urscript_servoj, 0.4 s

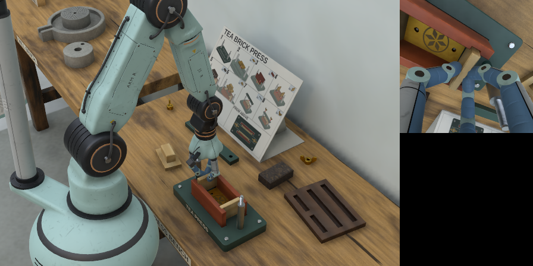R joints 23 23 140 0 13 -89, 280 -132 900, -1 -3 -100, 40 91 -3, 6, tips 0 -15 146, 5 7 143, -6 7 143. Torso joints 314. Base. Camera -746 -792 2060, 64 43 -63, 55 -84 -1
servoj([0.3989, 0.3932, 2.4418, -0.0027, 0.2305, -1.5513])
rq_move(245)
set_thumb([0.000, -0.015, 0.146])
set_index([0.005, 0.007, 0.143])
set_middle([-0.006, 0.007, 0.143])
set_torso([0.314])
set_base([0.000, 0.000, 0.0000])

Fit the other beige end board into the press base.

servoj([0.3981, 0.4241, 2.4412, -0.0022, 0.1987, -1.5507])
rq_move(240)
set_thumb([0.000, 0.006, 0.134])
set_index([-0.014, -0.008, 0.127])
set_middle([0.013, -0.008, 0.127])
